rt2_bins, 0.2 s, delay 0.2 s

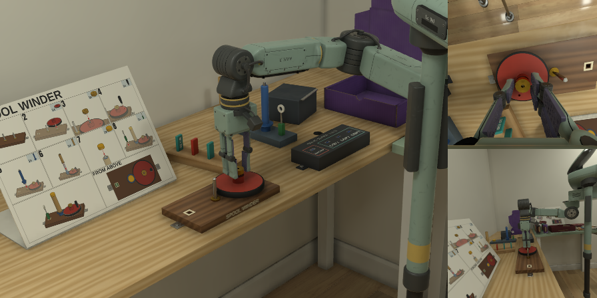R 411 451 74, -1 0 -100, -44 90 0, 32. Base. Camera -1115 682 796, 91 -12 -40, -15 -99 -5

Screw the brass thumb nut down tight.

0 128 128 128 128 128 128 213 128 128 128
